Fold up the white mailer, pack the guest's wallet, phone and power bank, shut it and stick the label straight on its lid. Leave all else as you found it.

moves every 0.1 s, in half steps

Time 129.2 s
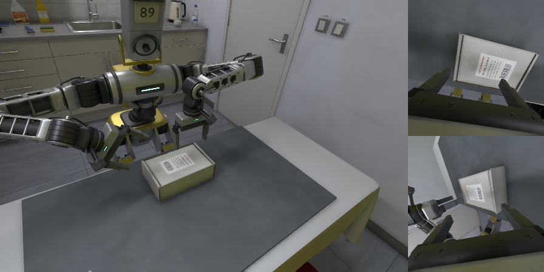C536 R457617382566561544449579466110e352591378 L501626410500600499417500445110e553567457

L578486562e550508589
L578486564e545512594
L576486562e537516594
L570486556e526518586
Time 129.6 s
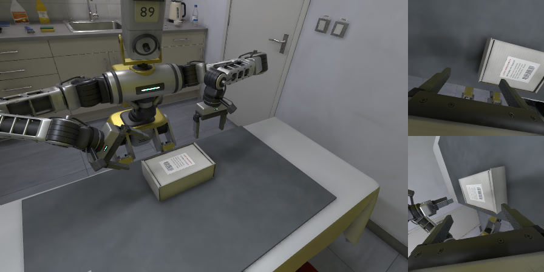C536 R457617382566561544449579466110e352590378 L518623424500600499417500445110e563569478

L559490548e519518574
L540492531
L521496517
L509498506
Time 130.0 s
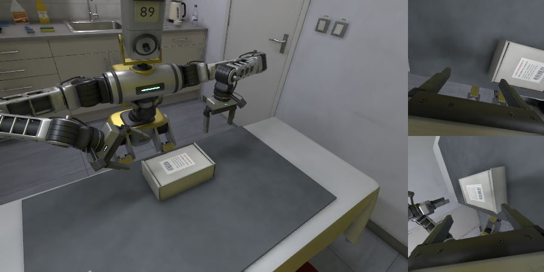C536 R457617382566561543449579466110e352590378 L525621430500600500417500445110e565572490

hold
L500500500
hold
B499500500
B491500500
B477500500
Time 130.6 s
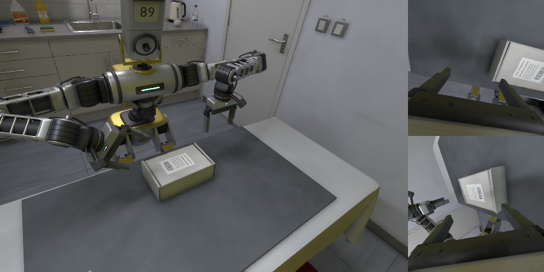C536 R457617383566561544449579466110e351590379 L525621431500600500417500445110e565572491

B462500500
R499498504 B451500501
B447500501
B450500500
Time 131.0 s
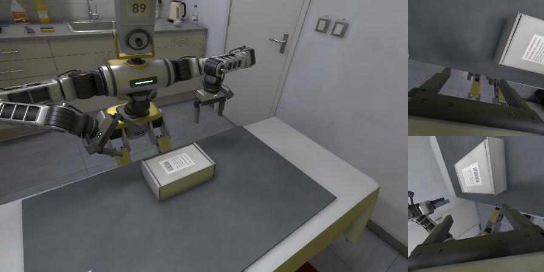C536 R446617399566561544449579466110e341590395 L514621448500600500417500445110e554572508

B460500500
B475500500
B491500500
hold
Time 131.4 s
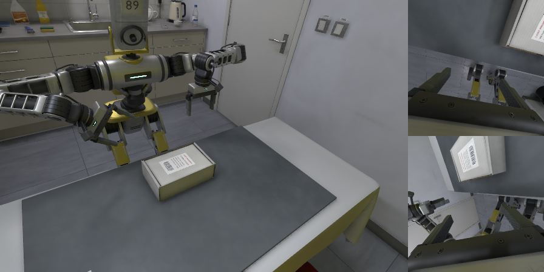C536 R439617410566561543449579465110e334590406 L507621459500600500417500445110e547572518

hold
hold
hold
hold
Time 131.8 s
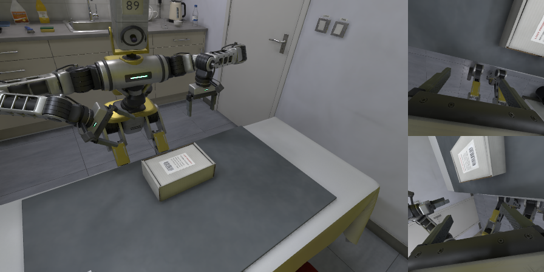C536 R440617409566561544449579466110e335590405 L508621458500600500417500445110e548572517

hold
hold
hold
hold
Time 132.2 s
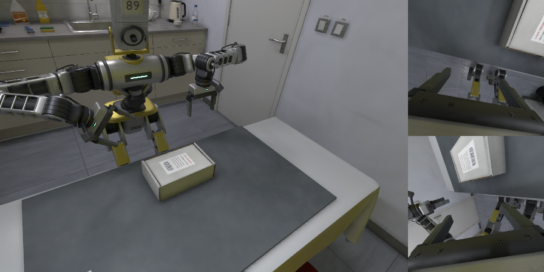C536 R440617409566561544449579466110e335590405 L508621458500600500417500445110e548572518

hold
hold
hold
hold
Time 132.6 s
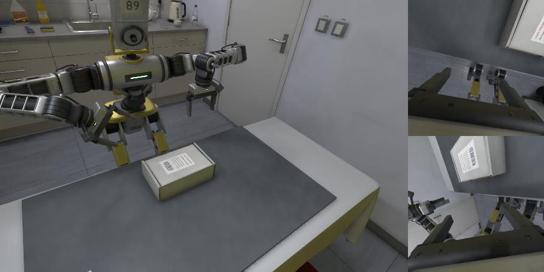C536 R440617409566561544449579466110e335590405 L508621458500600500417500445110e548572518

hold
hold
hold
hold
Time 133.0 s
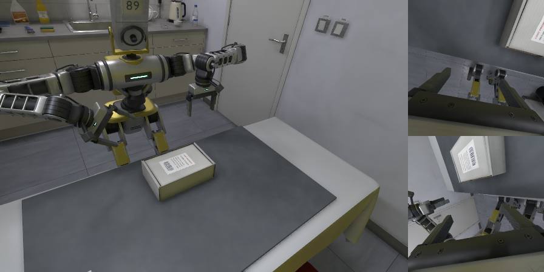C536 R440617409566561544449579466110e335590405 L508621458500600500417500445110e548572518

done
